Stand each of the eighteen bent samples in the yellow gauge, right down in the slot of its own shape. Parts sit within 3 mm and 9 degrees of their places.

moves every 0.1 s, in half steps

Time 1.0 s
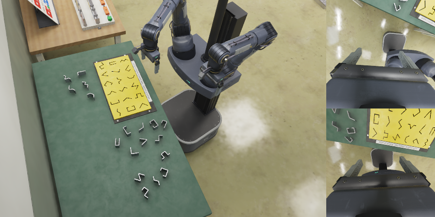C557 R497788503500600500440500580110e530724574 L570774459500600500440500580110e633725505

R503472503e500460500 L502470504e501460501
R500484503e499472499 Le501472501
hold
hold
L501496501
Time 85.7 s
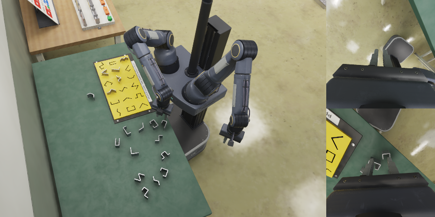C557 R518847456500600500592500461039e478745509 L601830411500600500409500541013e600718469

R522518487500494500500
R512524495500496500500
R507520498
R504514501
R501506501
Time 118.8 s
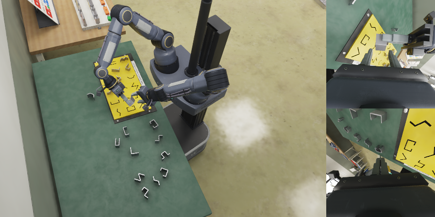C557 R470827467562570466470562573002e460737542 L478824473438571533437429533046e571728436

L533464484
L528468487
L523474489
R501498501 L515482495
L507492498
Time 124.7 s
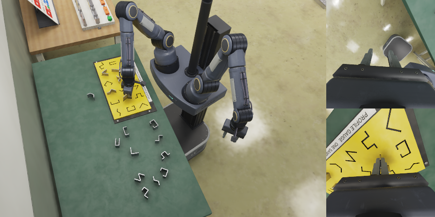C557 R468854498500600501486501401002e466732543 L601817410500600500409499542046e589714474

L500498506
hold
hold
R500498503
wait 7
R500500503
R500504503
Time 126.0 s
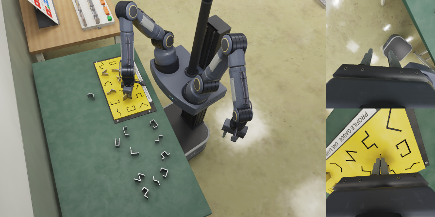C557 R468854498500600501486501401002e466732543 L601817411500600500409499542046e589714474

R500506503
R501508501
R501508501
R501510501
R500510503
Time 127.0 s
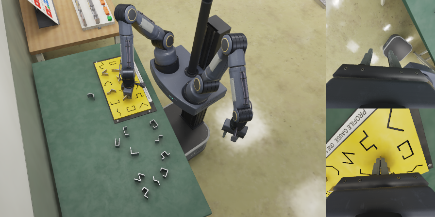C557 R468859498500600501486501401002e465734540 L601817411500600500409499542046e589714474

R500500503499500499511
hold
hold
hold
R501492501
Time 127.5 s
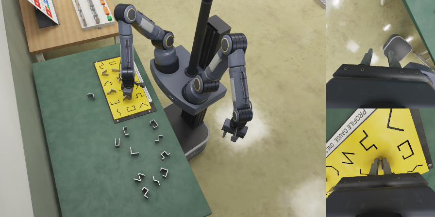C557 R468859498501600500486500401013e464734540 L601817411500600500409499542046e589714474

R501482501
R505468497
R514454488
R527452470500498500500
R541462451500496500500
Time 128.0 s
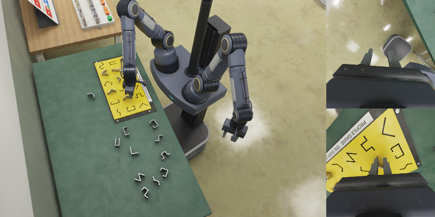C557 R472849493501600500487500401013e468730544 L601817411500600500409499542046e589714474

R554476433500496500500
R561490423500496500500
R566498417500494500500
R568500418500494500500
R568498418499494501500
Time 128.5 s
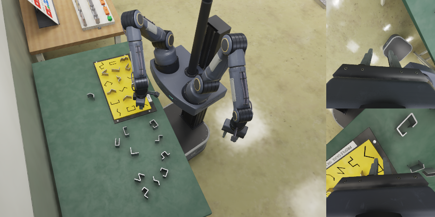C557 R488847471500600501492501400013e474733528 L601817410500600500409499542046e589714474

R566498417499494501500
R566498417499494499500
R566500420499494499500
R566500420 L500498503
R562498424499496501500
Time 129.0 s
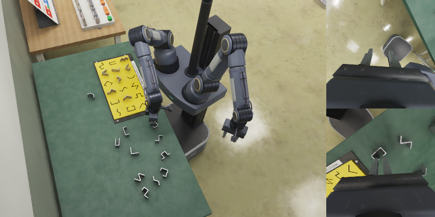C557 R506847447500600501497501400013e483742509 L601817410500600500409499542046e589714474

R556498432499494501500
R548498444
R537504455499498499500
R527510467499498499500
R516518479
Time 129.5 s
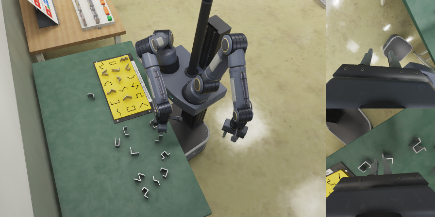C557 R516848434500600500500500400013e492750498 L601817410500600500409499542046e589714474

R509522490
R505522497
R503514500
hold
R500500503
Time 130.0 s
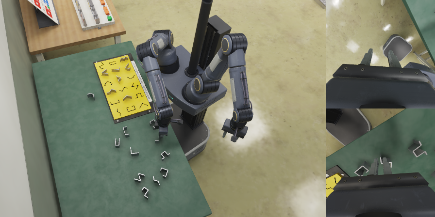C557 R517853432500600500500500400013e493754496 L601817410500600500409499542046e589714474

R500498503500498500500
hold
hold
R500508503
R500518503
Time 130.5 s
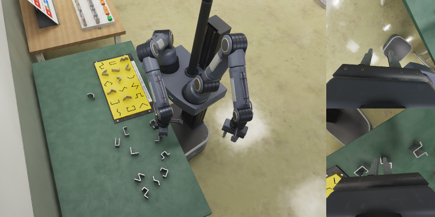C557 R517854433500600500501500400013e493754495 L601817410500600500409499542046e589714474

R499526504
R500528503
R500522503
R500514503
R500506503
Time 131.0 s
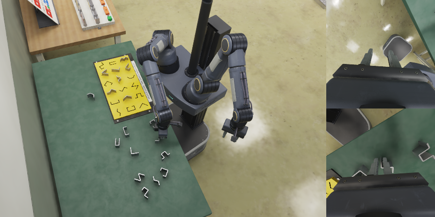C557 R517860433500600500501500400013e493757493 L601817410500600500409499542046e589714474

hold
hold
R500498503500500500487
hold
hold
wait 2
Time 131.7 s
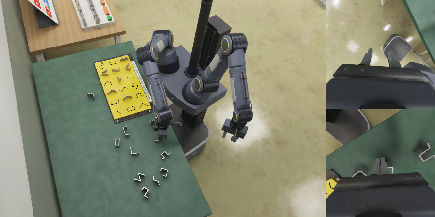C557 R517860433500600500501500400002e493758493 L601817410500600500409499542046e589714474

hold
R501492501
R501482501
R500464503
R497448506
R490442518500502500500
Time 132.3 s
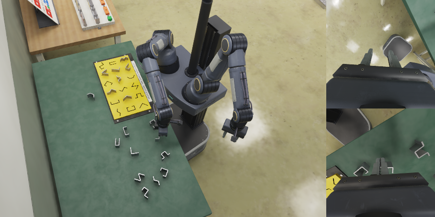C557 R517855433500600500501500400002e493754496 L601817410500600500409499542046e589714474

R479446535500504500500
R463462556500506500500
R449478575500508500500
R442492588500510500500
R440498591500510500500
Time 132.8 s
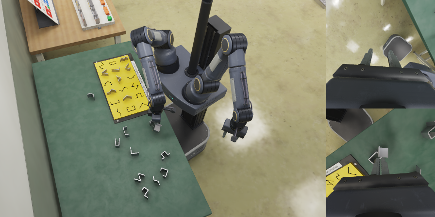C557 R507845449500600500495500400001e485741509 L601817411500600501409499542046e589714474

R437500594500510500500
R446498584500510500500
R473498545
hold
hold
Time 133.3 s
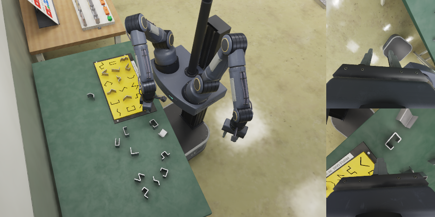C557 R496845465500600499488499401000e479734521 L601817411500600500409499542046e589714474

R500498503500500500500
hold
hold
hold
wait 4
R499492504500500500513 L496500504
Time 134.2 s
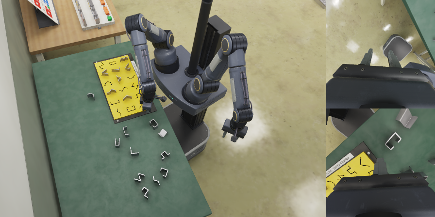C557 R496844465500600499488499401000e479734522 L601817410500600500409499542046e589714474

R493480507 L488504505
R481466518500498500500 L466510505500504500500
R469454529500496500500 L444516509500506500500
R454444539500496500500 L421520513500508500500
R439438547500494500500 L406524518500510500500
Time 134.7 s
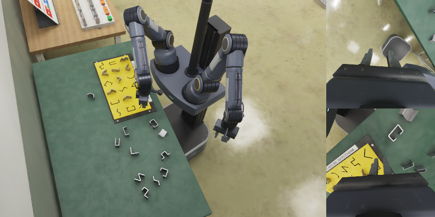C557 R489834470500600499491499400013e476729533 L589821412500600501411499545046e590714474

R433442553500492500500 L401528521499510501500
R431448556500492500500 L399532525499510501500
R427458558500494500500 L398536532500510500500
R429472558501494501500 L403538536500510500500
R431484556501492501500 L403538539500510503500
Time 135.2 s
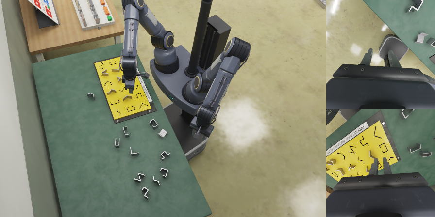C557 R470822485500600499497499400013e473724554 L562831419501600501416500554046e592717465

R433494553501492501500 L405538543500508503500
R439498550500494500500 L406538550499510501500
R447498544500496500500 L409536553500510500500
R459498533501496501500 L418532553501508501500
R466498526501496501500 L425530554500508503500
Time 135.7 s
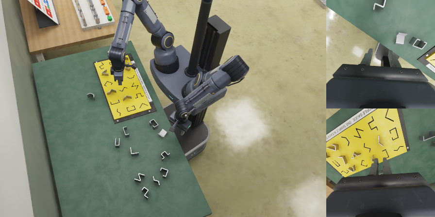C557 R456821497500600500503500400013e473724564 L539840431500600501421500561046e587724444

R476500521 L436526550499508501500e453532439
R485500516 L450522541500506500500
R492498509 L463524532
R496498504 L476524521500502503500
L487526515
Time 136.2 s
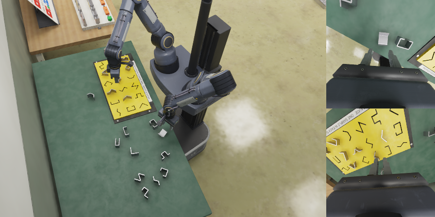C557 R450821501500600500504500400013e472724566 L524848443500600500424499565046e575731432

R500500503500498500500 L493524510
L496518504500500500500
L500510500
L501502501
hold
